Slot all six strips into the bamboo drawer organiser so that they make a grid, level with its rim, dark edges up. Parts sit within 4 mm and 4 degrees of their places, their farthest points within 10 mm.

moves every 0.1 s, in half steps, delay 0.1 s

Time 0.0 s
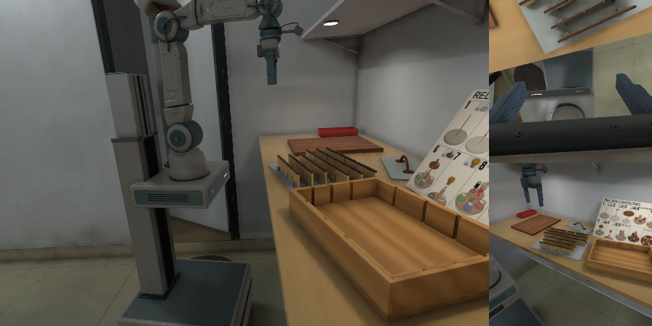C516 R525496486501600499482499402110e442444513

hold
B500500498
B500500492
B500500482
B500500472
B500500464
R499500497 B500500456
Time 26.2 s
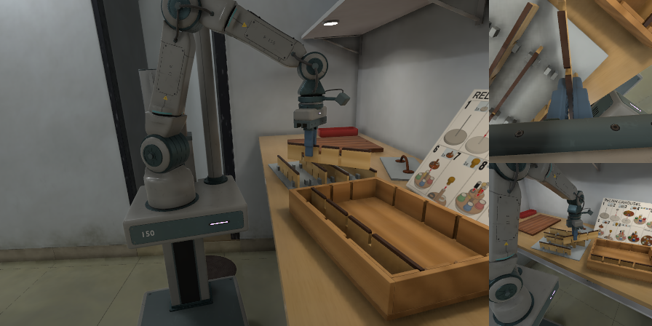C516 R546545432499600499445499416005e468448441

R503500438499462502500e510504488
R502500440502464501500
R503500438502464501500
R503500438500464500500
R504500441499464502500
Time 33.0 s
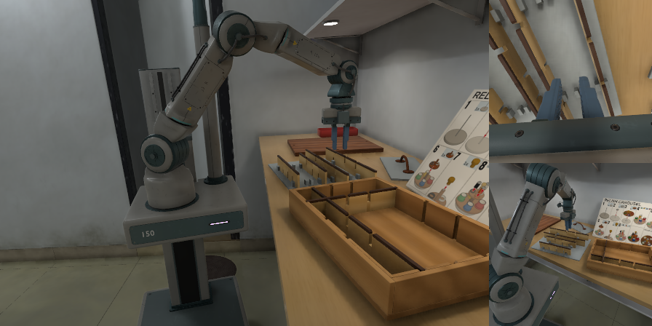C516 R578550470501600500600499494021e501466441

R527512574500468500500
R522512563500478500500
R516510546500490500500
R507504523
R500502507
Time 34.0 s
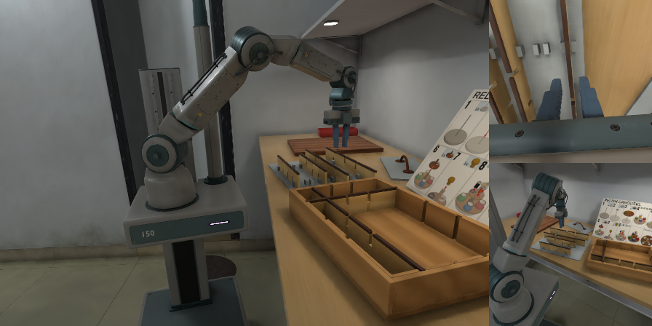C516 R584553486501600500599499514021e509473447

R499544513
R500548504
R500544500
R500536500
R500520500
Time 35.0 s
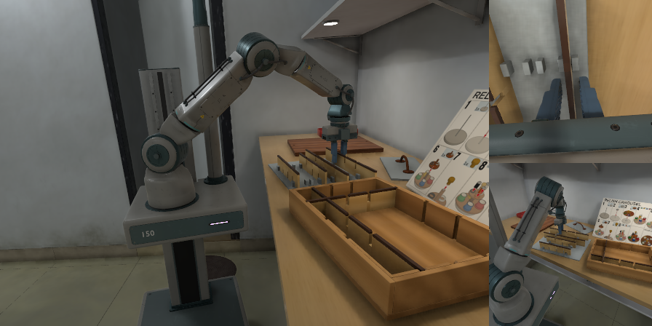C516 R584567488501600500599499514006e512477447

hold
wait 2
R500478500
R500454500
R500430500
R498420496
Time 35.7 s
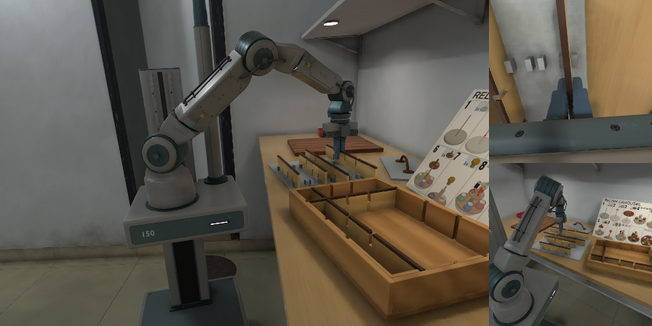C516 R584560488501600500599499514005e510474447

R493428474
R488444448
R480466419
R475482401500498500500
R472492390500496500500
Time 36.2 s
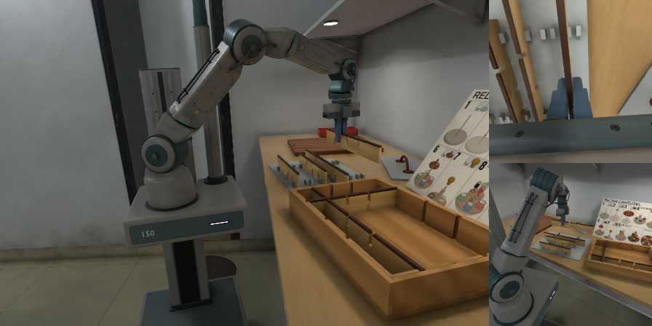C516 R581546475502600500599498514005e501466439

R473496389
R473498389501498503500
R472500390502498501500
R472500390502498501500
R472498390500498500500
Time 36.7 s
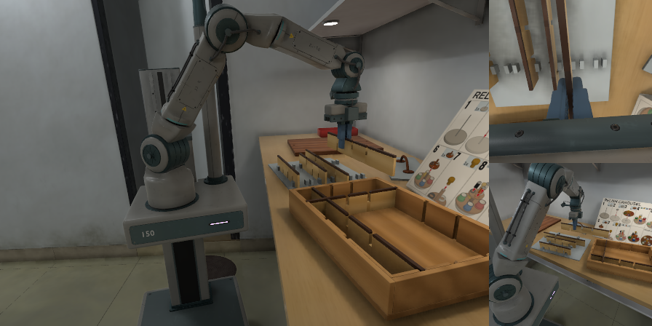C516 R574545446501600502599499517005e490461427

R473498389500498500500
R473500389500498500500
R473500389500496500500
R472500390e476498471
R472500390500498500500e480502471
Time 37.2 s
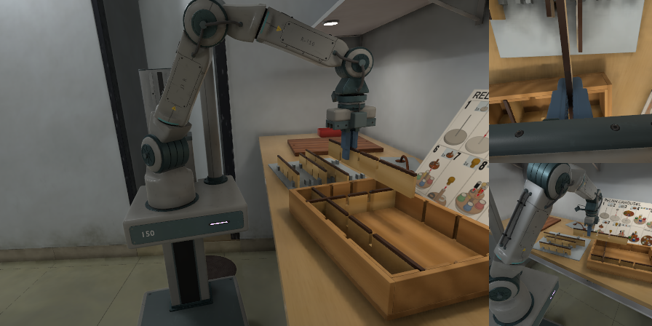C516 R566545416501600502598499520005e482460418

R472502390500498500500
R474504391
R474504399500498500500
R479506421
R486504444
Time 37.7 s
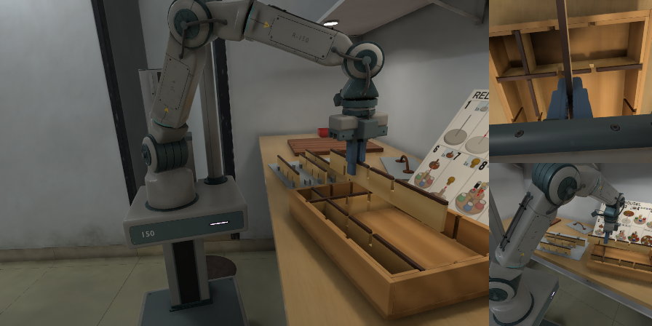C516 R559546388500600503598499521005e478462408

R494502472
R498500492
hold
hold
hold
R501512498
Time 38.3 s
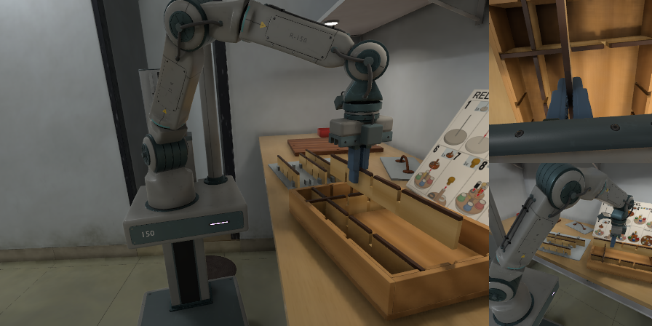C516 R558547383500600503598499521005e478463407

R501524498501500503500
R500528500
R500522500500500500500
R498514499
R500508496498500499500
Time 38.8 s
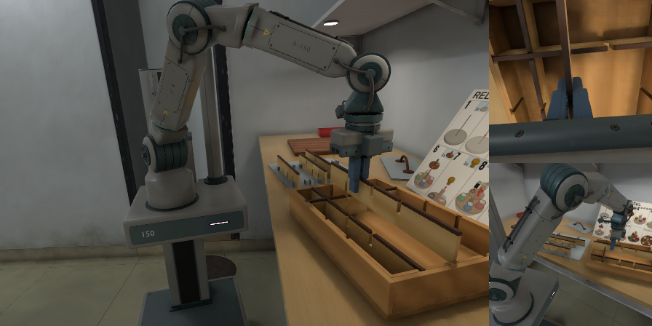C516 R558553383499600503598500521005e479465405

R501514498496500500500
R500522500494500498500
R499530502494498498500
R499534502494500498500
R499538502
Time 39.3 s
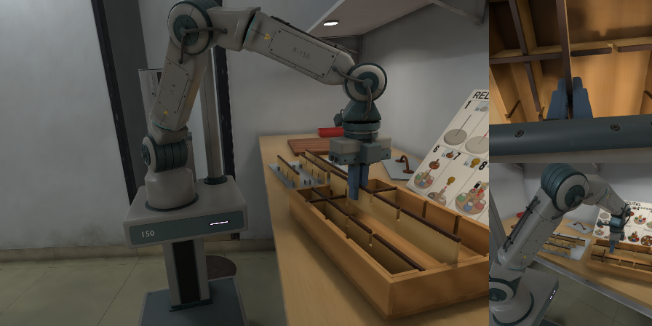C516 R558558383501600499598500522005e480465405

R498536499
R498536499
R498536499
R498534499500500500500
R498530499
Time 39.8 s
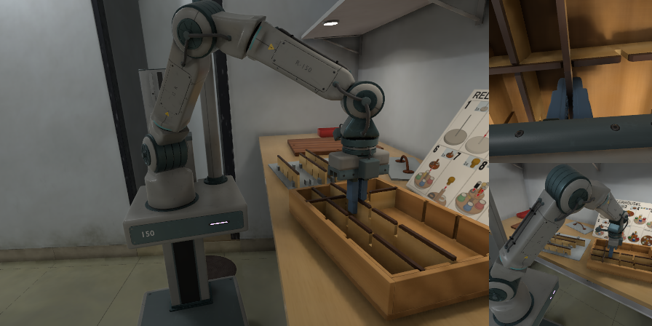C516 R558565383501600499598499521005e482467403

R498524499
R500500500500500500500
hold
hold
R500500500
hold
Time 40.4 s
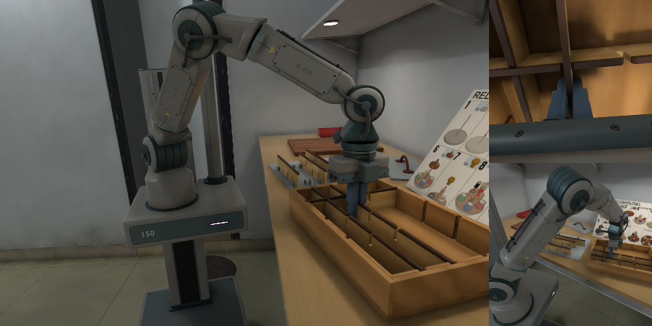C516 R558566383500600500598500521005e482467403

R500500500500500500516
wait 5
R500500500
hold
R500494500
R500476500
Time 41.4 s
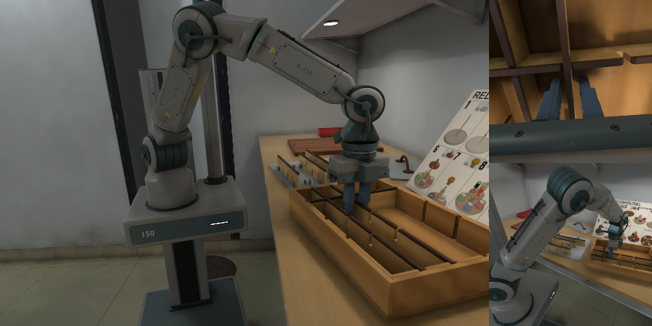C516 R558565383500600500598500521021e482467403

R501456503
R499440513
R500438531
R498448560500502500500
R498464586
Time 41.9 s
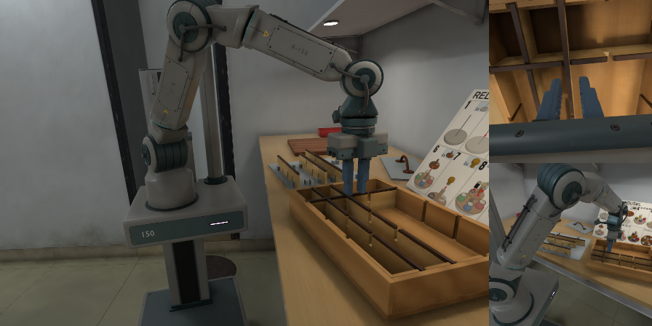C516 R558552390501600500598499521021e478462410

R498480598500504500500
R498490600
R499496603500504500500
R496498604
R496500604500504500500
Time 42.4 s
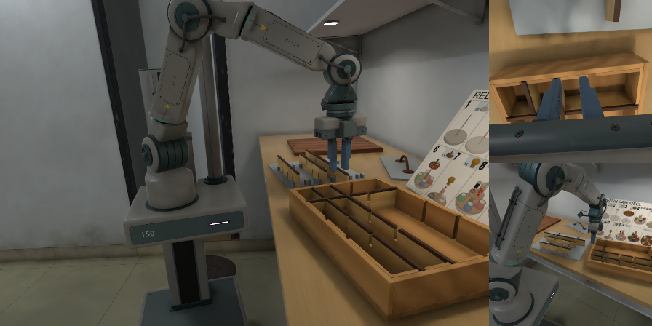C516 R558549417501600499598499518021e476456421

R497502602
R500506602502504501500
R498510600
R498512598500502500500
R497514588500502500500
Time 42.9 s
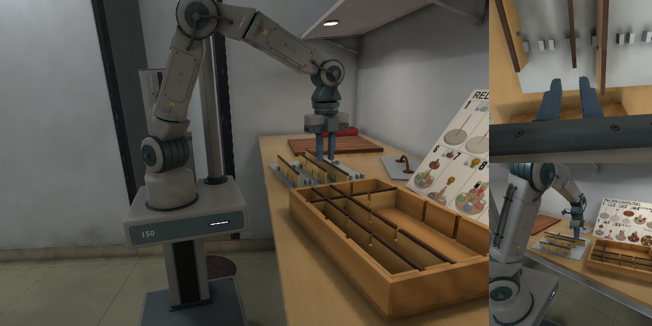C516 R557551444501600499599499515021e479454430

R499512566
R499510539
R498504518
R498500506
hold
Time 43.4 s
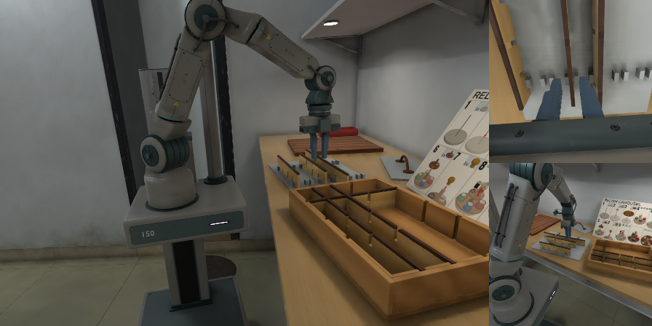C516 R557553454501600500599499514021e481455433

R500500500
R500504504
R497516519500502500500
R495528530
R497542527
R499550513
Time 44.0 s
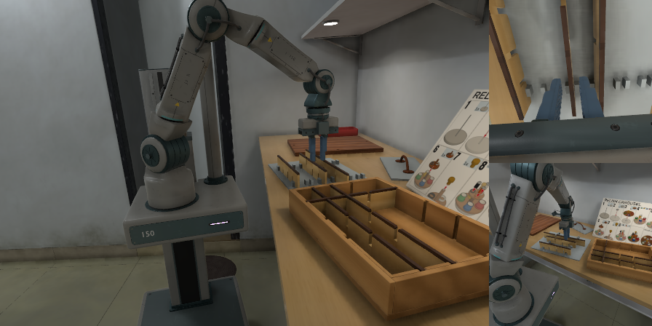C516 R556557458501600500599499513021e484456434

R500550504
R499538502
R500520500
R498506499
hold
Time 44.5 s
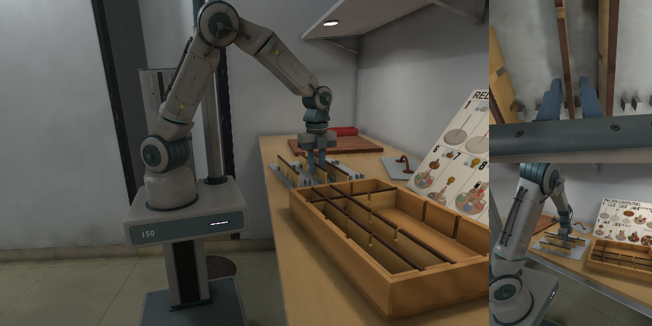C516 R557567459501600500599499513021e488459433

R500500500500500500479
hold
hold
hold
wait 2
R500480500
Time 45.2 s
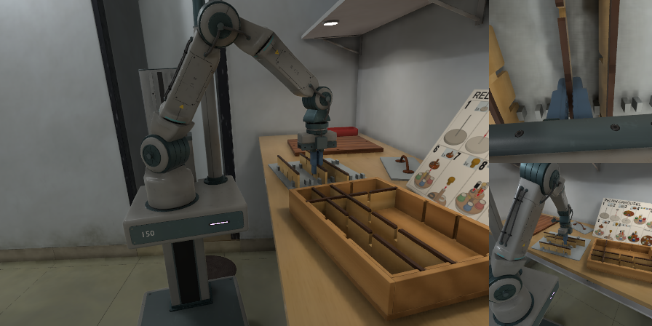C516 R557567459501600500599499513005e489459433

R500458500
R500436500
R499428497
R499430483
R499442464500504500500
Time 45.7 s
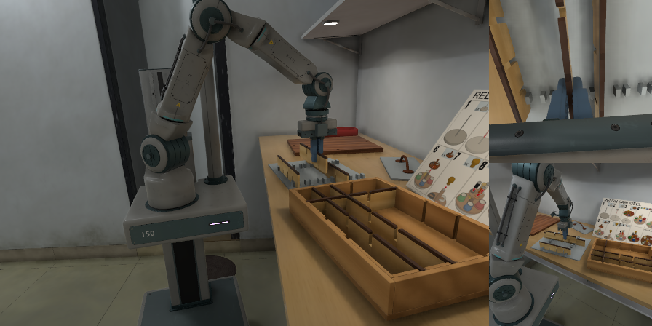C516 R556553459501600500599499513005e481454434

R499460445500516500500
R498476432500526500500
R498490428500534500500
R498496428499536502500
R498498432499536502500
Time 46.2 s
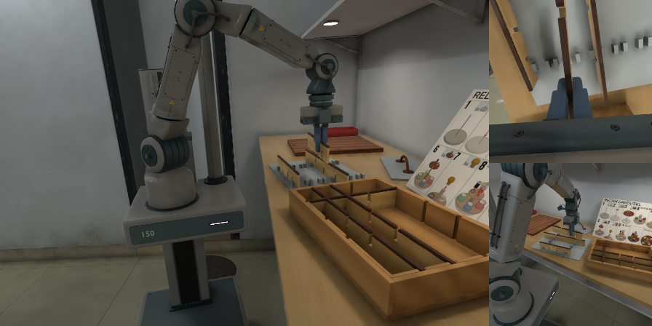C516 R556545445501600500600499497005e476452432

R498500432499536502500
R498500432499536502500
R499500433499536502500
R499500433497536501500
R498500432497536501500
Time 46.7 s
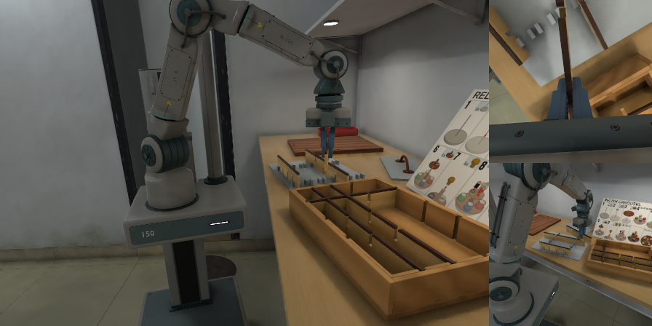C516 R556545425499600499592500461005e475453428

R498500432500536500500
R499500433500536500500
R498500432499536502500
R498500432499536502500
R498500432497536501500
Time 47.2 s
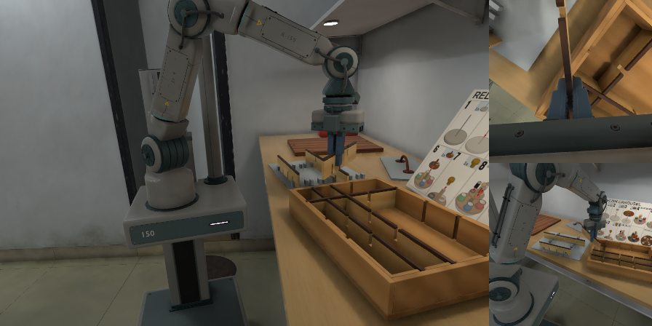C516 R555545408498600498576500435005e476455424

R499500433497536501500
R499500433497536501500
R498502432500536500500
R498502432500536500500
R498502432497536501500
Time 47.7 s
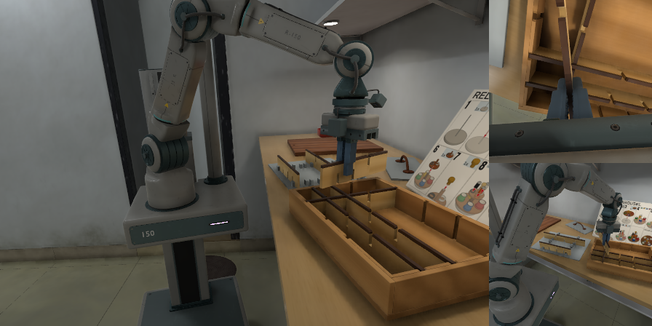C516 R554546389497600498547500412005e479458417

R498504432497534501500
R499504431497532501500
R499504438500522500500
R498502454500512500500
R497500475
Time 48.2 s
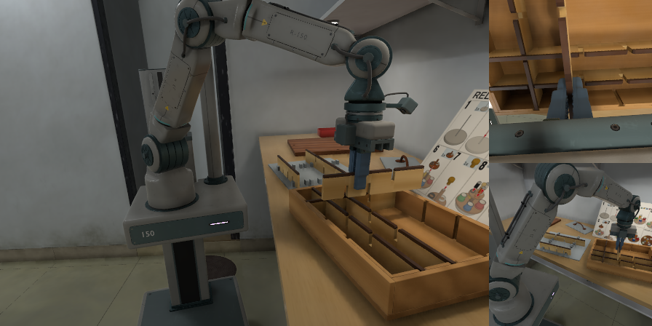C516 R554547372496600498523499403005e482463411

hold
hold
hold
R503512499e510502504
R504524500
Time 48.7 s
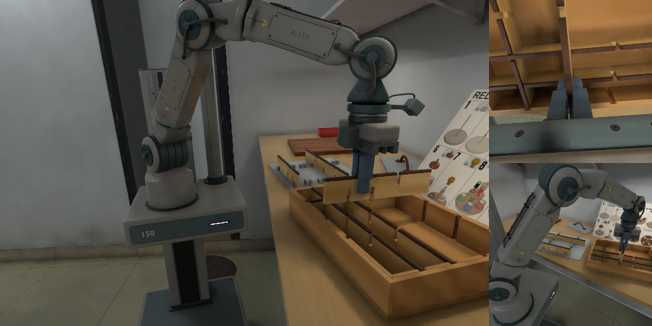C516 R554547369496600498521499402005e483463411

R503528502
R500522500
R503514499
R504510500501500498500
R503514502502500494500
